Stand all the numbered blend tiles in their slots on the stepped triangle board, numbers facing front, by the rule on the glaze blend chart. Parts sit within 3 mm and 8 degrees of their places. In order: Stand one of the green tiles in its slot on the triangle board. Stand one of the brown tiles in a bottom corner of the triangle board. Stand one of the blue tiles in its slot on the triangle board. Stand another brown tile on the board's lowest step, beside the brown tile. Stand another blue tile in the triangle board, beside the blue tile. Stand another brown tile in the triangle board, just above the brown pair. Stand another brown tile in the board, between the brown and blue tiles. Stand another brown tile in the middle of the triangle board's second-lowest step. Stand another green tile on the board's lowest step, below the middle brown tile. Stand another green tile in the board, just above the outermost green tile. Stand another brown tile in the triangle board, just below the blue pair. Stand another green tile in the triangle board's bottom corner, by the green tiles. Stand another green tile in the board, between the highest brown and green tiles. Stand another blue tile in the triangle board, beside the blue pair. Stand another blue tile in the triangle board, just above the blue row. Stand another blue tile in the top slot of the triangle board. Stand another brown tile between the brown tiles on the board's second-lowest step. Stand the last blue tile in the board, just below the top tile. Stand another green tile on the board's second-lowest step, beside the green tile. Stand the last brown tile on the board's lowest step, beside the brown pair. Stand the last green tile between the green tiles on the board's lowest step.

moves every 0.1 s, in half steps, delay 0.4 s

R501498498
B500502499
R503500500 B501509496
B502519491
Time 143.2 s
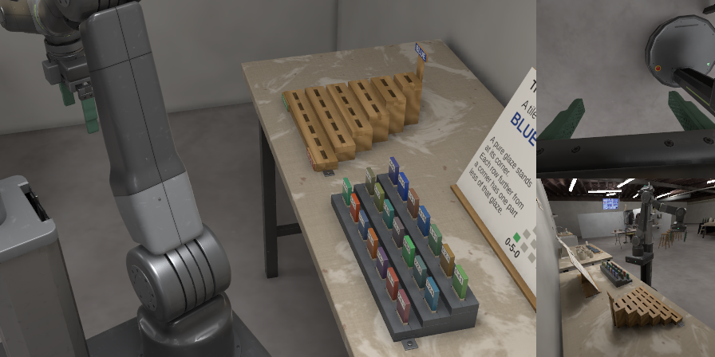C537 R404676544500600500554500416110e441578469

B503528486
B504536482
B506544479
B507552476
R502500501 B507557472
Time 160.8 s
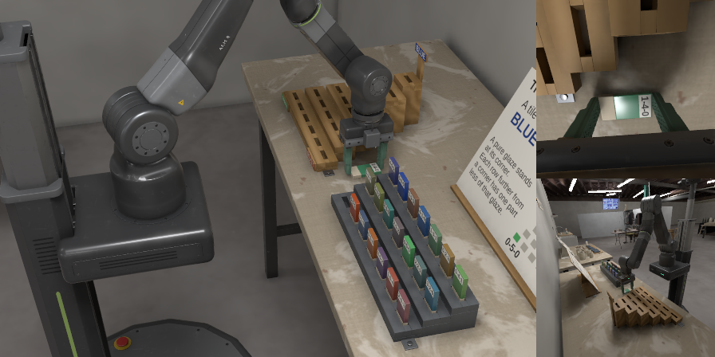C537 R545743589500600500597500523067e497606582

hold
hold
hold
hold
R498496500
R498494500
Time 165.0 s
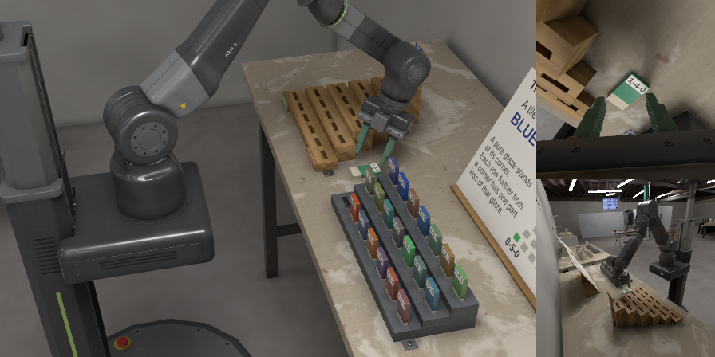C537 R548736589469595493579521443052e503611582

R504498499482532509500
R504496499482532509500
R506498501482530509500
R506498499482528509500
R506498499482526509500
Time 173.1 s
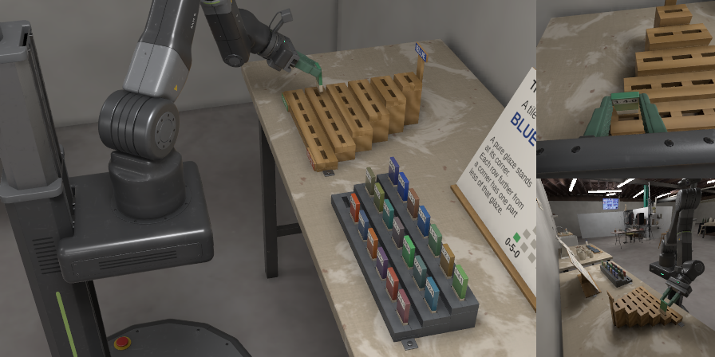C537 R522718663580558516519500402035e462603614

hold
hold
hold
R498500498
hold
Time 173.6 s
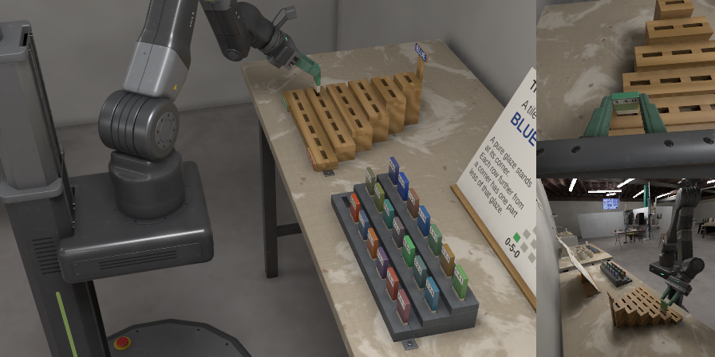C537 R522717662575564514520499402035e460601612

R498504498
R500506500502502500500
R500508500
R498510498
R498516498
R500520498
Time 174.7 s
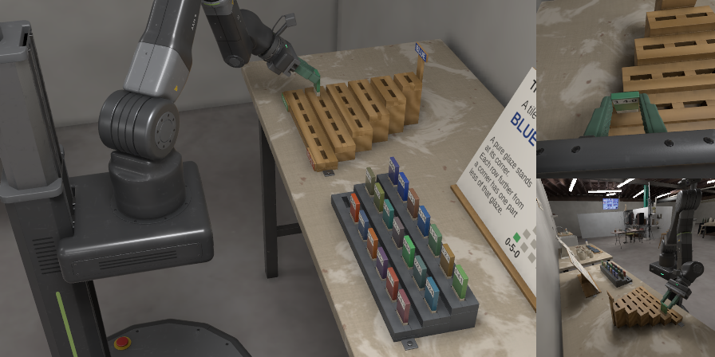C537 R522723663575564514519500402035e462604615

hold
hold
R499498496
hold
R499498496
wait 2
R499498496500500500510
hold
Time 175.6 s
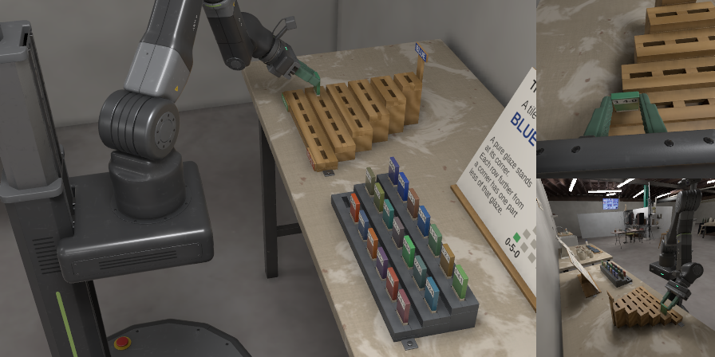C537 R522724662575564514519500402035e463606615

hold
hold
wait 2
R500490500
R498474500500500502500
R498456489499500506500
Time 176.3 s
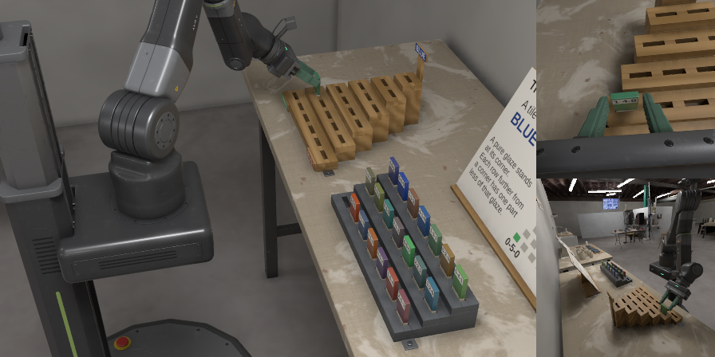C537 R522724662575564515519500402045e463605615

R501442474498500510500
R504448448497500514500
R508470416497500518500
R513492392496500520500
R514500385496500522500
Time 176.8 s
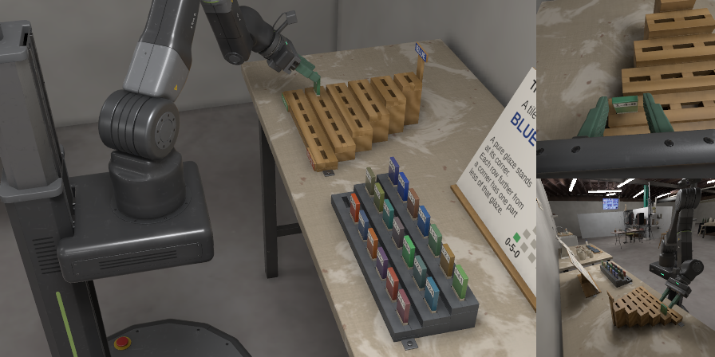C537 R522720662575565514519500402045e461602612

R512502384496500522500
R512502386496500522500
R512504384496500522500
R512502384496502522500
R511502388494502521500
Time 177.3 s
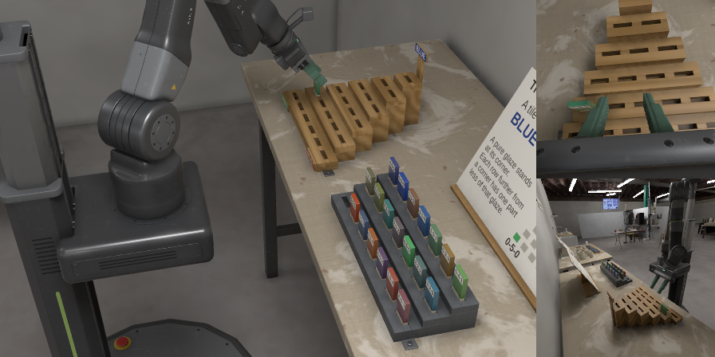C537 R524712639562577512519500402045e461590593

R510502394494500521500
R510502396494500519500
R508502394494502519500
R509502392494502521500
R509502390493500523500
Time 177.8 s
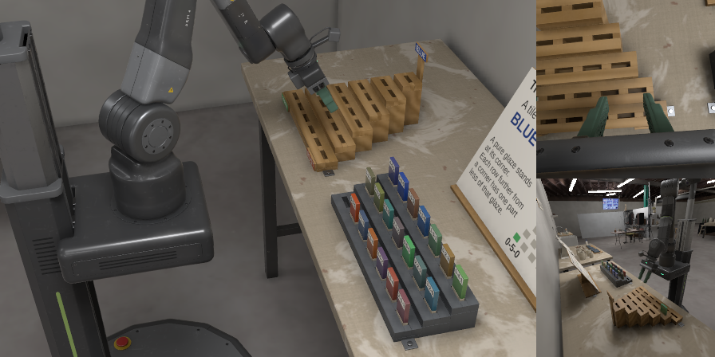C537 R528713609545589509519500402045e462584577

R509500388493500523500
R509500388493500523500
R510500386493500523500
R510502386493500523500
R511504388496500522500
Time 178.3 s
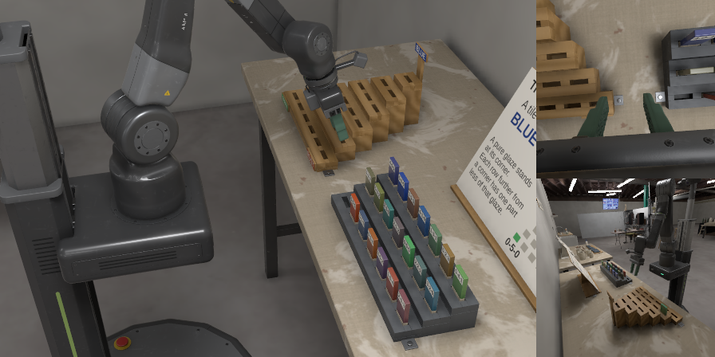C537 R531714581528596506519500402045e463582566

R511512402497500518500
R507522422495500515500
R502530456496500511500
R499534484
R498522498498502502500
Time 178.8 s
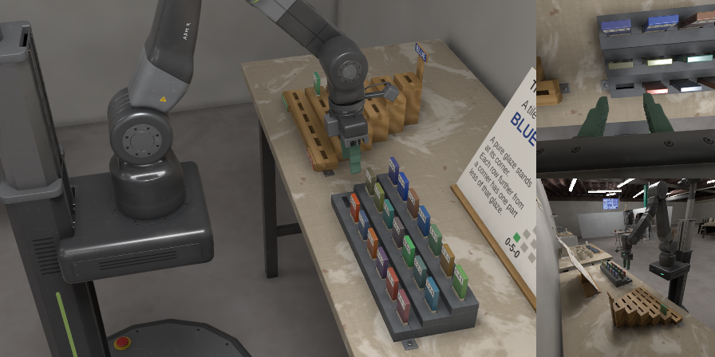C537 R534714550508600503520501402045e471583555

hold
hold
hold
hold
R498498502
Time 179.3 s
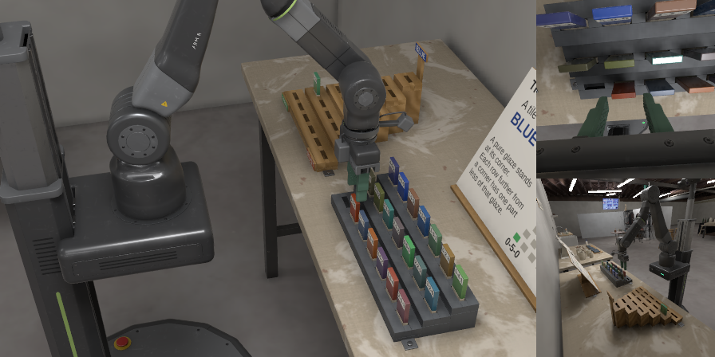C537 R535721540500600501520501402045e481588551

R497500504
hold
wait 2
R500510502
R499522504
R498534502
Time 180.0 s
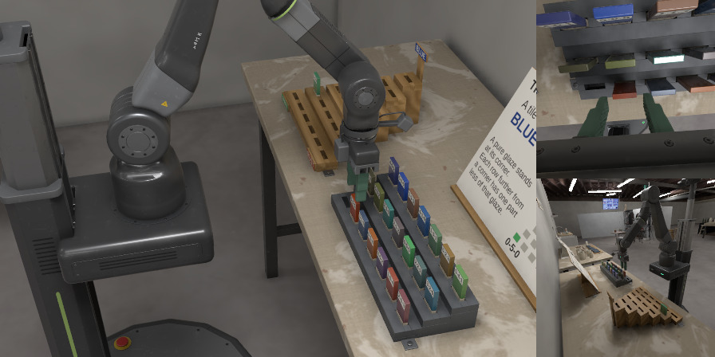C537 R535721540500600500519500402045e481588552

R498538502500498500500
R498534500
R498524500
hold
R498502502
hold
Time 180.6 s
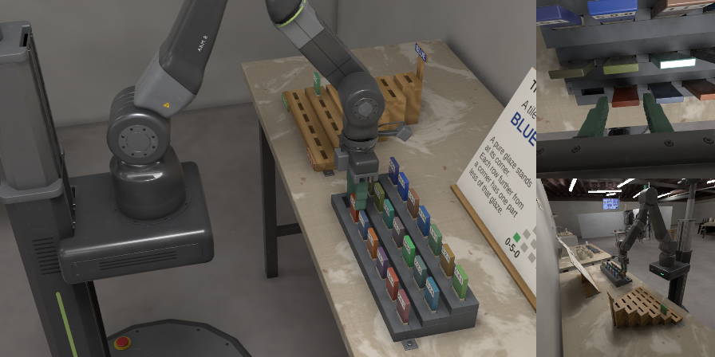C537 R535728540500600500519500402045e487591552

R498500500500500500460
R498498500500500500460
R498498500500500500460
R498498500500500500464
hold
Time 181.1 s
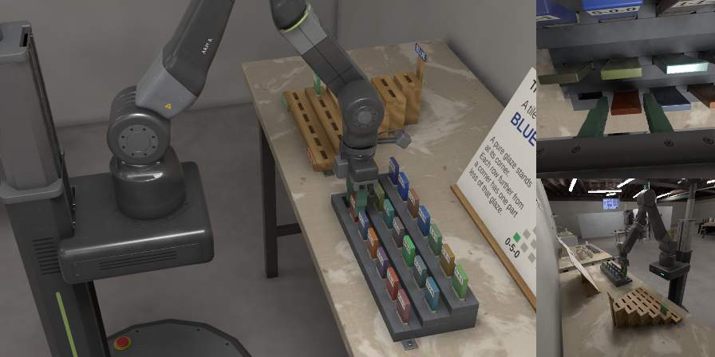C537 R535731540500600500520500402045e490593553

hold
R498490500
R498474502
R497450506
R495428513
R491426537
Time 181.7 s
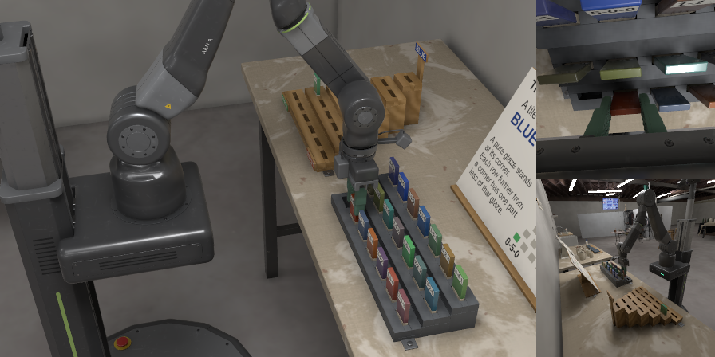C537 R535731540500600500520500402035e490593553

R484444570
R479468596
R477484608
R476492612
R476494614
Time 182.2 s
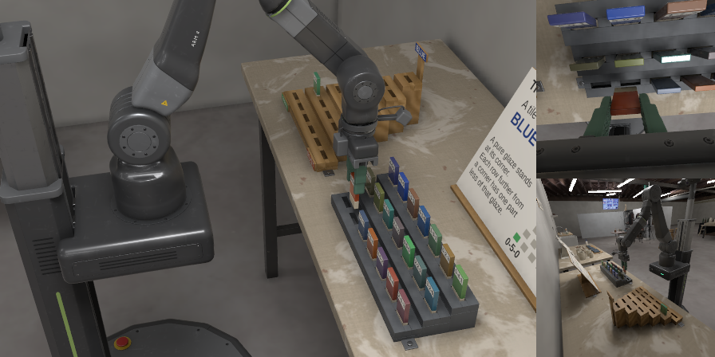C537 R534718544500600500520500402035e478586553

R476496612
R476496612
R478508604
R480528592
R485540566
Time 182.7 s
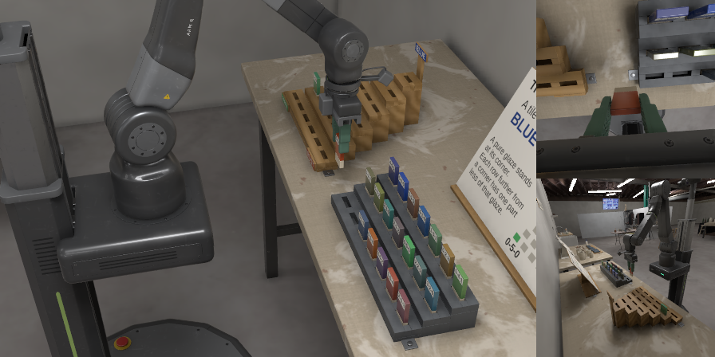C537 R529713569500600499520499402035e469583564

R492542533
R498532508
R500516500
hold
hold
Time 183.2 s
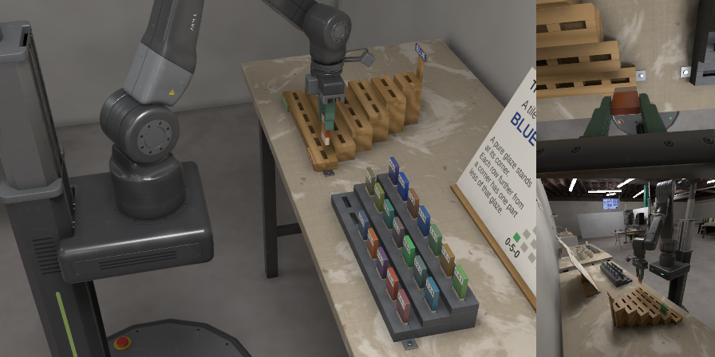C537 R523717597500600499520499402035e469586577

hold
R498498498
hold
R499498496
hold
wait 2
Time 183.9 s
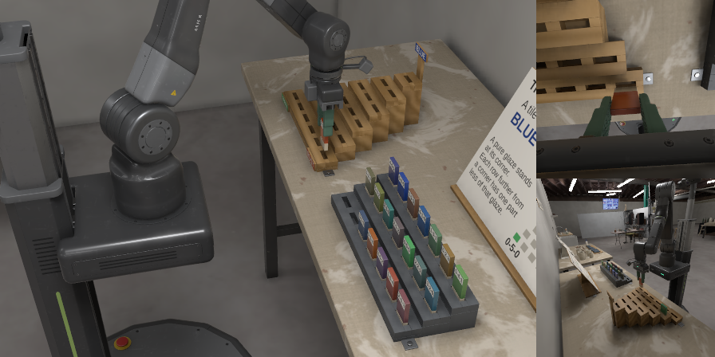C537 R523722599500600500520500402035e472588580

R498510498
R498520498
R498524498
R498524500
R498524500
R500524500
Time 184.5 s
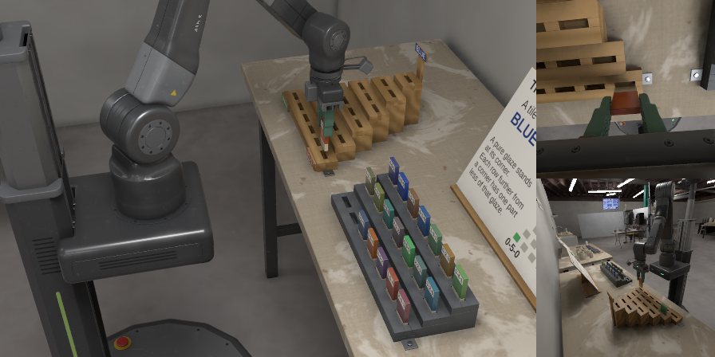C537 R523723598500600500520500402035e472589580

R499520496
R499512496
R499506496
hold
hold
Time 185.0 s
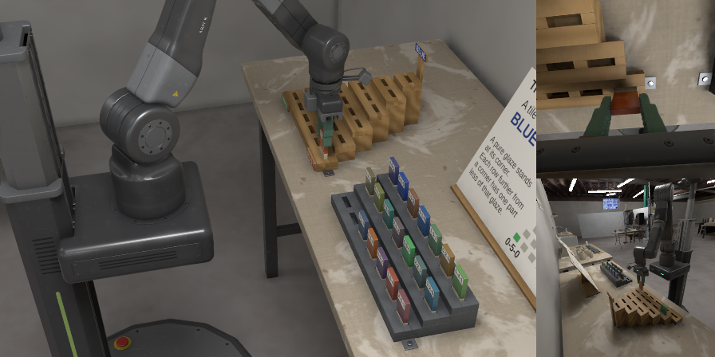C537 R523729598500600500520500402035e477592583

hold
R498498498498500500510
hold
hold
hold
hold
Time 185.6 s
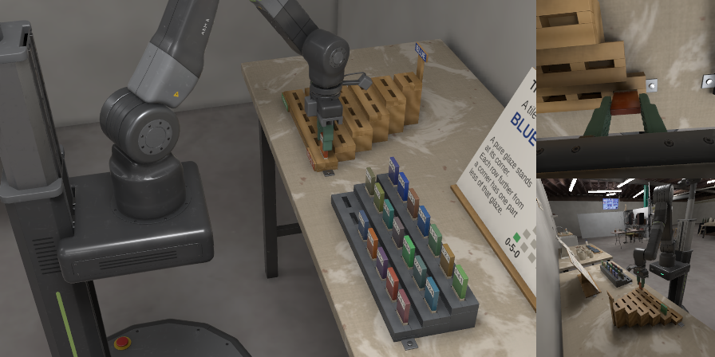C537 R523731598500600501520501402035e478593584

hold
R498490498
R498474498
R499450494
R502428488
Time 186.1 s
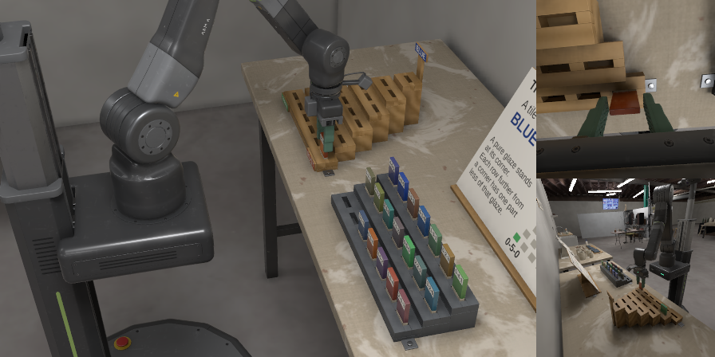C537 R523731598500600500520500402045e478593584

R505426464
R512444429
R517468401
R521486390
R522494386
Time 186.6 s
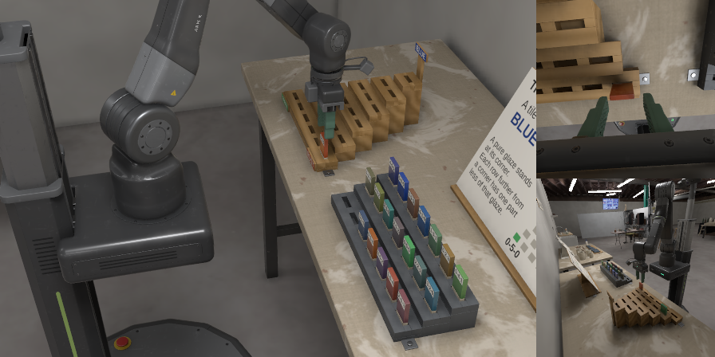C537 R523722597500600500520500402045e472588579

R522496386
R520498386
R520498386
R520498386
R522498386
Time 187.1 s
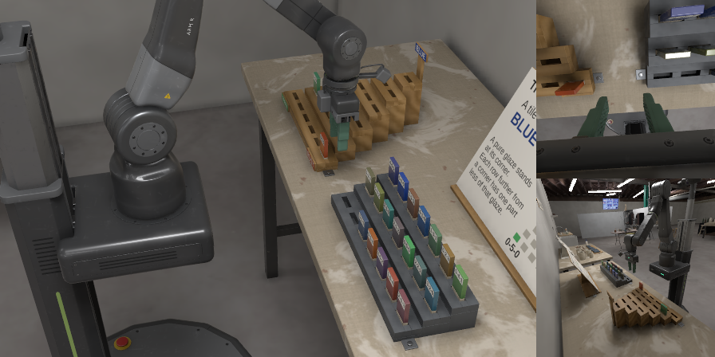C537 R529713570500600500520501402045e469584565

R521508392
R519524402
R514536425
R508540459
R501530486
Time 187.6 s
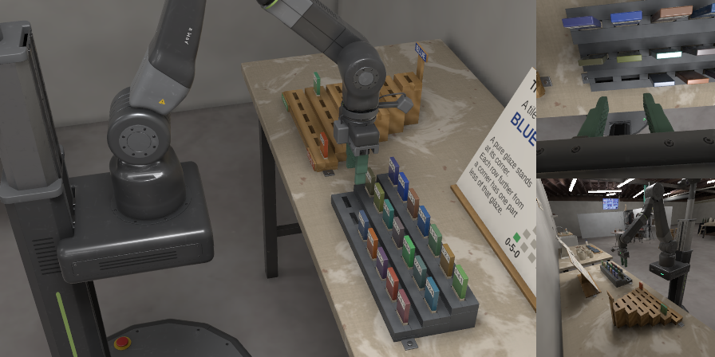C537 R535713540500600501520501402045e474584552

R498514498
hold
hold
hold
hold
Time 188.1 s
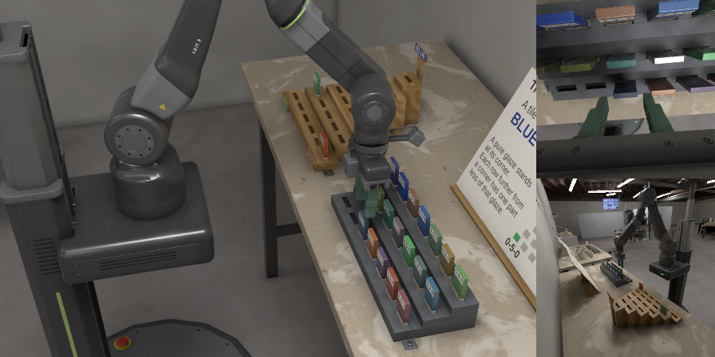C537 R537721526500600500520500402045e484589545

hold
R497500504
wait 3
R498510500
R498522502
R498534502
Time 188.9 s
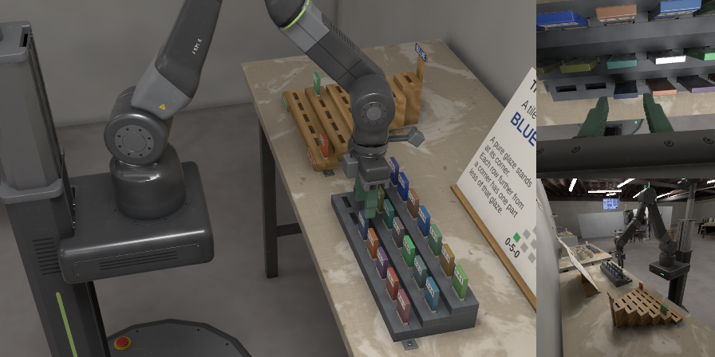C537 R537721527500600500520500402045e484589545

R498538502
R498534500
R500522500
R498510500
hold
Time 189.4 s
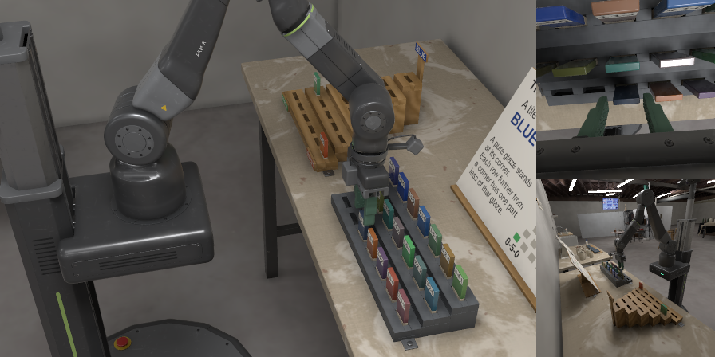C537 R537727527500600500520500402045e487591545

hold
R500498502500500498460
R500498502500500498460
R498500500500500500460
hold
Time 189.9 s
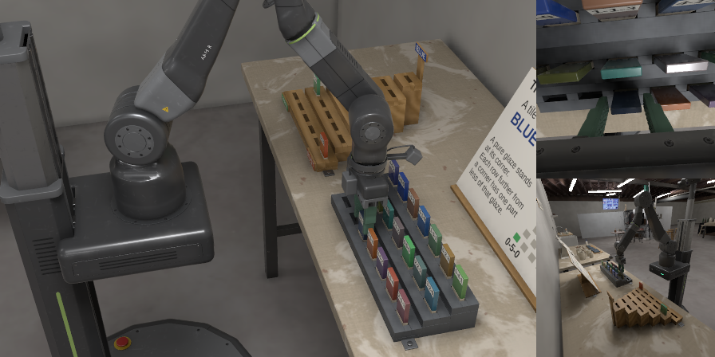C537 R537731527500600500520500402045e492594545

R498498500
R498498502500500500464
R498496502
R498482500
R498462502
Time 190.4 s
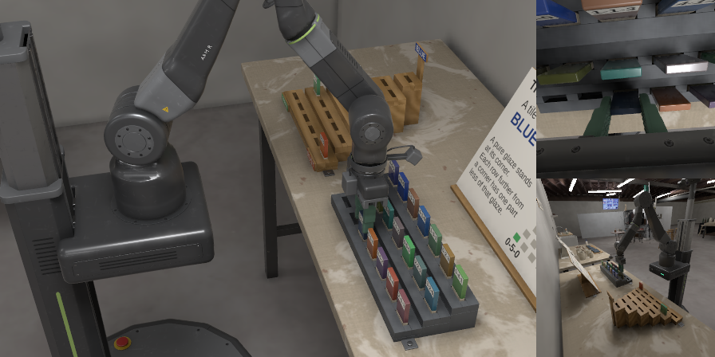C537 R537731527500600500520500402035e492594545

R499434506
R501414515
R503412539
R506422566
R511444590
R513464602
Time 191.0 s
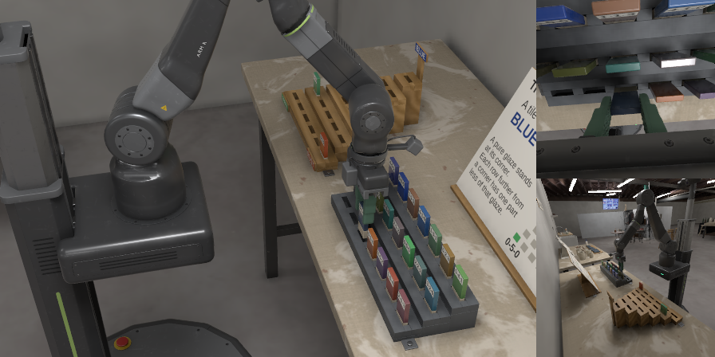C537 R537724527500600500520500402035e486590545

R514480609
R513486611
R513490611
R515492611
R515492611
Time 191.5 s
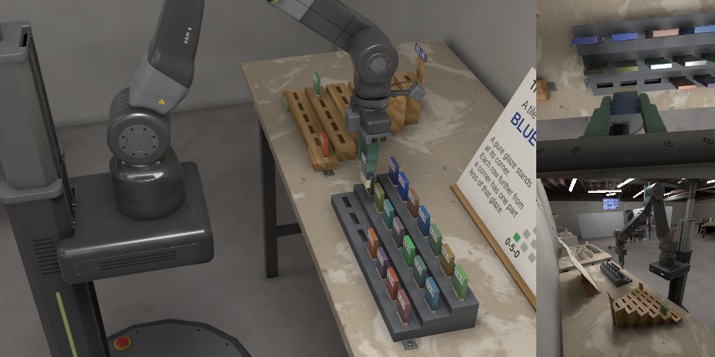C537 R540706546500600499520499402035e473584553

R513492611
R513490611
R513492611
R514492609
R514490609
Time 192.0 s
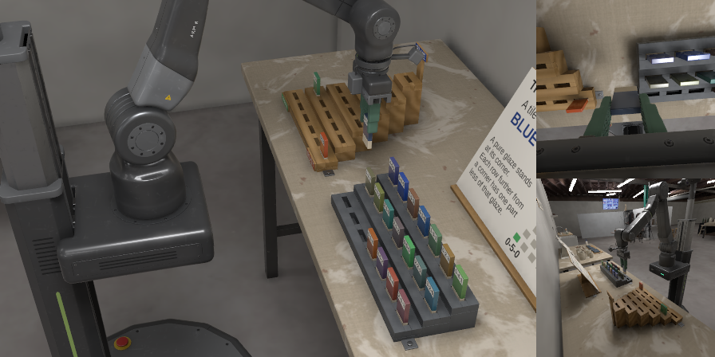C537 R544703575500600499520499402035e474585565

R514490609
R514490609
R514492609
R514496607
R512514596
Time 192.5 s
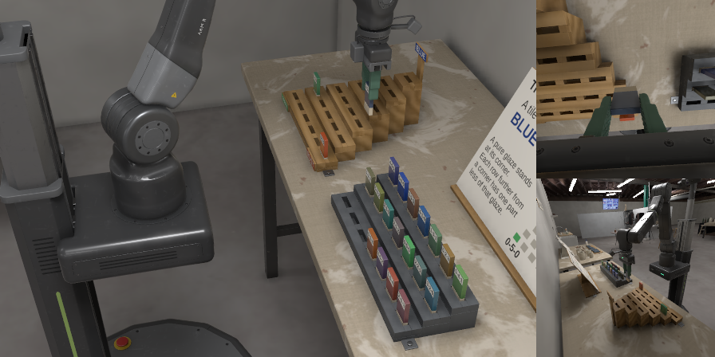C537 R548701605500600499520499402035e477590578

R510532577
R503540545
R501536516
R498520500
hold
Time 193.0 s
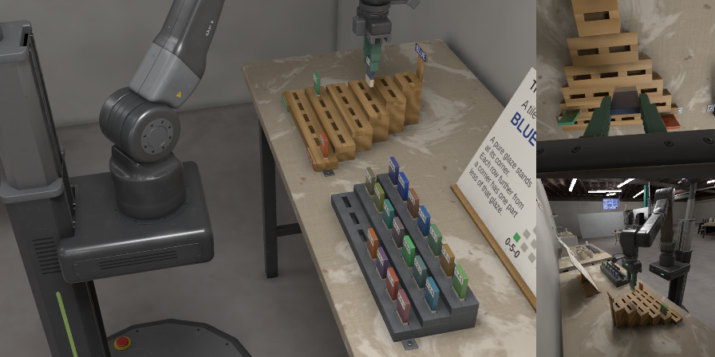C537 R552701634500600499520499402035e481599593

hold
hold
hold
hold
R499498496
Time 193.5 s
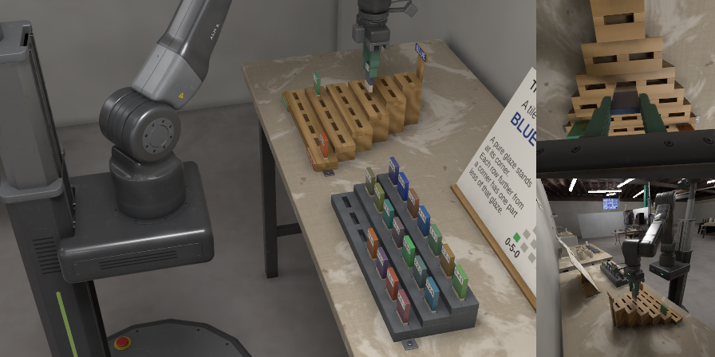C537 R553709640500600500520500402035e484604598

hold
R501496496
hold
R498498498
hold
R498504498
R498514498
R498520498
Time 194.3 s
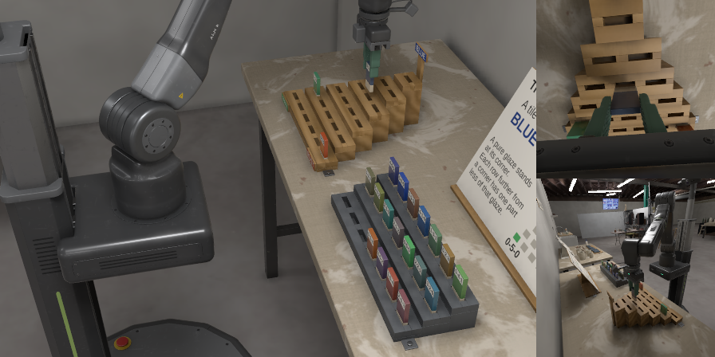C537 R553708640500600500520500402035e484604598

R498522500
R498522498
R498524498
R498522498
R498516498
R498508498
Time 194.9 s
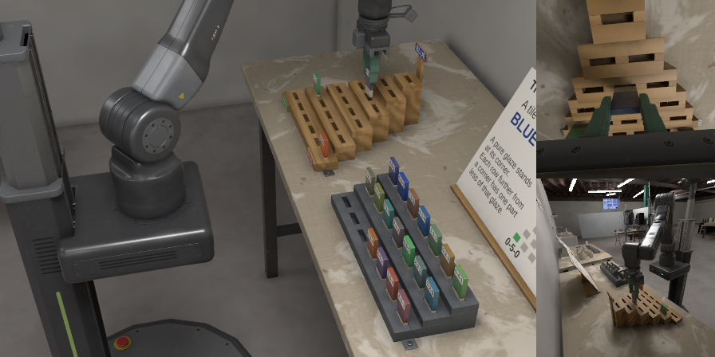C537 R553712640500600500520500402035e485606599

hold
hold
hold
R498498498500500498510
hold
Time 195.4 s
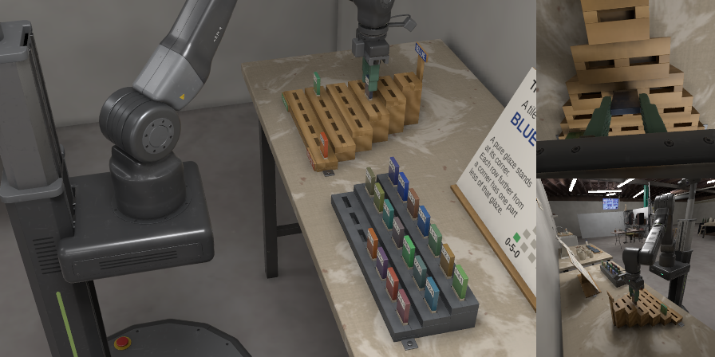C537 R553718640500600500520500402035e487608600

hold
hold
hold
hold
R498488498
R498474498
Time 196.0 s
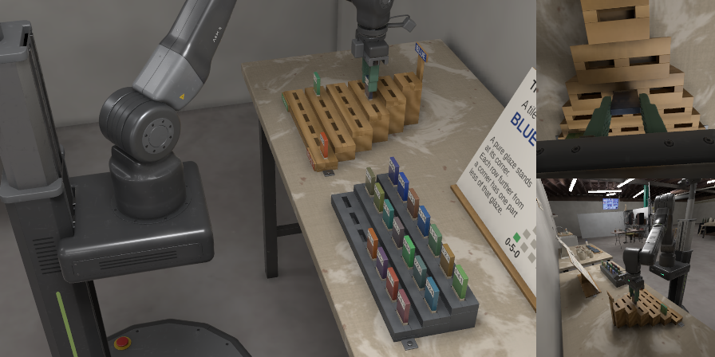C537 R553718640501600500520500402035e487607600

R499452494
R498430489
R496430467
R493450433
R490476406
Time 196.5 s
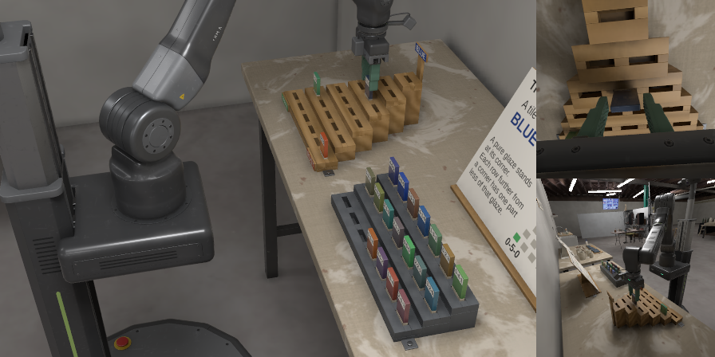C537 R553716640501600500520500402045e486606600

R488494394
R487504389
R487508389
R487508389
R487508388
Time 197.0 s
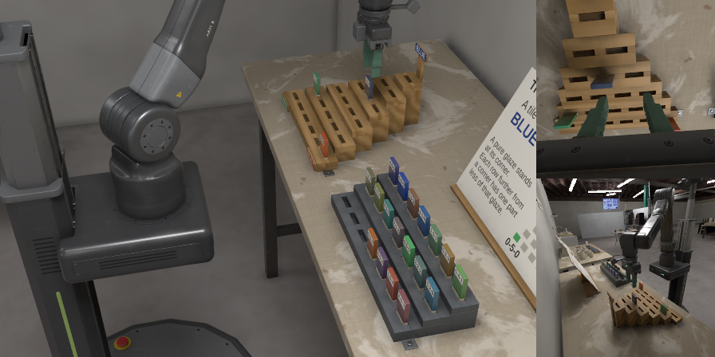C537 R552702628501600500520500402045e481597590

R487508388
R487508389
R487510389
R487508389
R487508389
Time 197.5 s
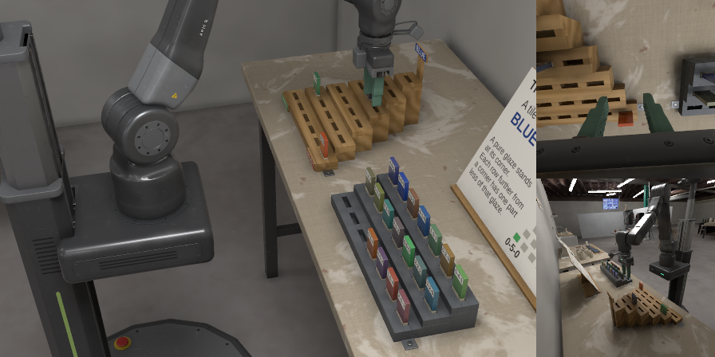C537 R549704598501600501520500402045e478590575

R487508389
R487508389
R487508389
R487508389
R486510391
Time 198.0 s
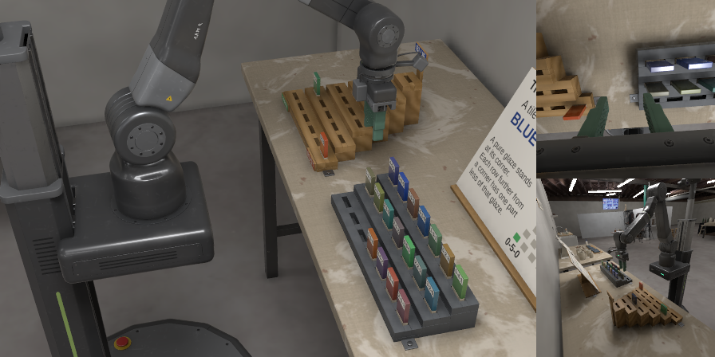C537 R546707569501600501520501402045e477586563

R488510392
R488510392
R487518398
R489534408
R493542433
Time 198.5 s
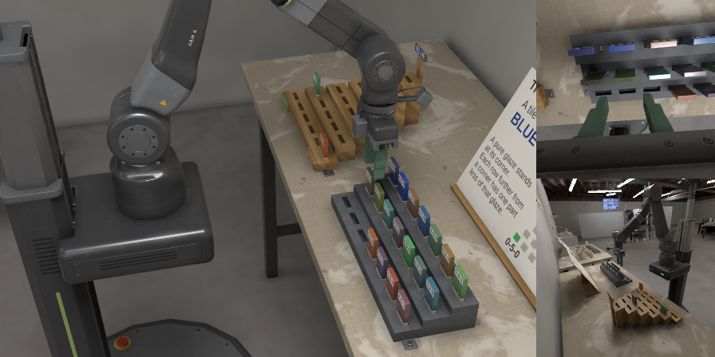C537 R543710539501600501520501402045e478586551

R496542467
R498528489
R498512500
hold
hold
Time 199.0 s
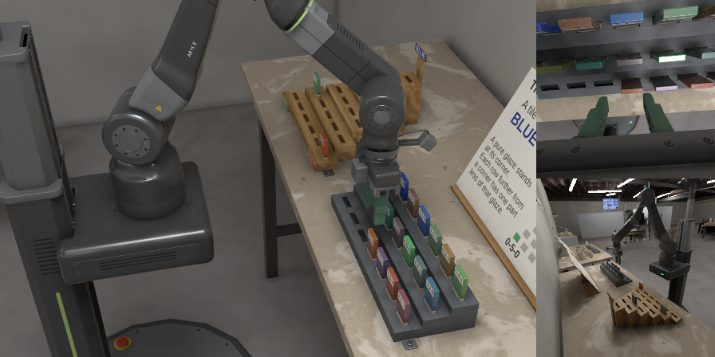C537 R540717514501600501520501402045e483589539

hold
hold
hold
R497500504
hold
hold
